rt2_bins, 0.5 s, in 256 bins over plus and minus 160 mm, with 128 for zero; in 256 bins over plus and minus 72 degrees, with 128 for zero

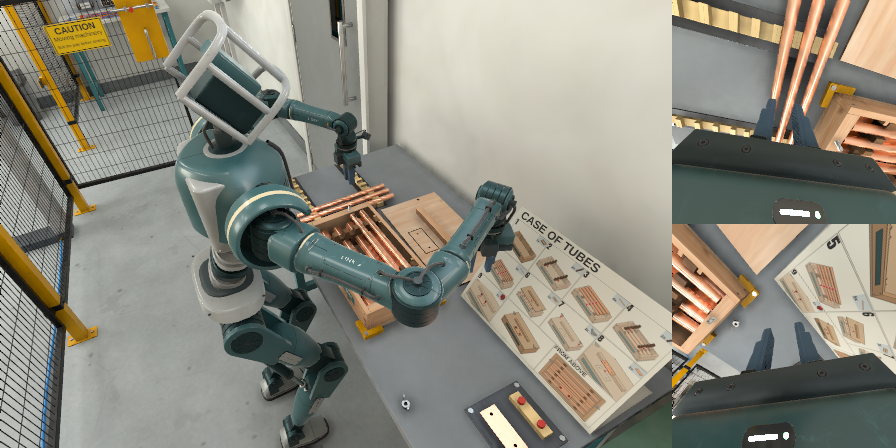R 492 -366 183, -1 0 -100, 89 -46 -1, 30. L 427 217 117, 1 1 -100, 0 -100 -1, 23. Base. Camera -55 -860 941, 27 70 -66, 90 -42 -8

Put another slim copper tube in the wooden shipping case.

0 128 128 128 128 128 128 185 106 138 87 127 130 128 201 128 128 128
